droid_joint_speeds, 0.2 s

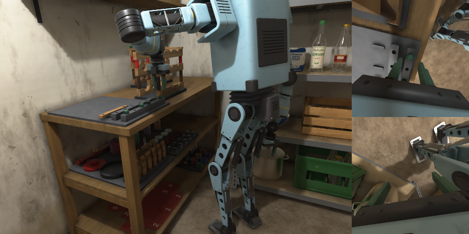R joints -10 17 -45 39 -162 8 -132, -26 -262 432, 6 13 -99, 31 94 14, 110. L joints 74 83 -89 137 71 -77 -10, 260 346 943, 0 -1 -100, -91 -41 0, 41. Torso joints 517. Base. Camera -734 999 1172, 76 -57 -32, -61 -79 -4

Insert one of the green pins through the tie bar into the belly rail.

[0.00, 0.00, 0.00, 0.00, 0.00, 0.00, 0.00, 0.00, -0.15, -0.07, -0.09, -0.10, -0.19, 0.15, 0.03, 0.63, 0.000, 0.000, 0.000, 0.00]
